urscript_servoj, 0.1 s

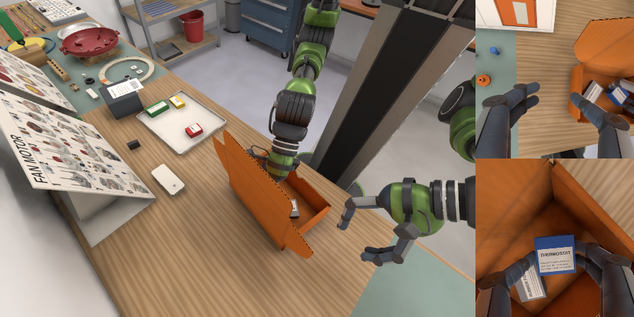R joints -28 -3 101 1 -57 163, 479 -31 845, 11 -13 -98, -75 -66 0, 51, tips 0 -33 145, 12 35 147, -12 35 147. L joints 16 -5 117 54 -101 77, 490 205 956, 41 -16 -90, -10 -99 13, 46, tips 0 32 145, 12 -31 147, -12 -32 147. Torso joints 692. Base. Camera 751 143 1391, -41 -43 -80, -74 68 1
servoj([-0.4938, -0.0501, 1.7544, 0.0188, -0.9916, 2.8451]) # right
rq_move(153) # right
set_thumb([0.000, -0.033, 0.145]) # right
set_index([0.012, 0.035, 0.147]) # right
set_middle([-0.012, 0.035, 0.147]) # right
servoj([0.2706, -0.0907, 2.0376, 0.9470, -1.7572, 1.3501]) # left
rq_move(162) # left
set_thumb([0.000, 0.032, 0.145]) # left
set_index([0.012, -0.031, 0.147]) # left
set_middle([-0.012, -0.032, 0.147]) # left
set_torso([0.692])
set_base([0.000, 0.000, 0.0000])

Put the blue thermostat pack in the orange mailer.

servoj([-0.4916, -0.0520, 1.6918, 0.0250, -0.9222, 2.8398]) # right
rq_move(182) # right
set_thumb([0.000, -0.017, 0.141]) # right
set_index([0.012, 0.021, 0.144]) # right
set_middle([-0.012, 0.021, 0.144]) # right
servoj([0.2711, -0.0903, 2.0365, 0.9476, -1.7573, 1.3495]) # left
rq_move(161) # left
set_base([0.000, 0.000, 0.0002])
